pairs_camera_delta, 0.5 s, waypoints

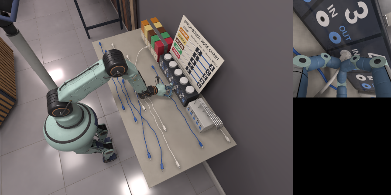R 186 -64 1225, 84 -10 54, 53 39 -75, 3, tips 0 -11 131, 4 3 127, -12 6 131. Base. Camera 1086, -1 -49 -87

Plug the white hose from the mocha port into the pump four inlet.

position x=-6 y=+3 z=-1 rotation rx=+0.1 ry=+0.2 rz=+0.0 grip=-3 thumb thumb_x=+0 thumb_y=+7 thumb_z=-3 index index_x=-6 index_y=-4 index_z=-1 middle middle_x=+10 middle_y=-4 middle_z=-5 | base forward=+0 left=+0 turn_left=+0.0
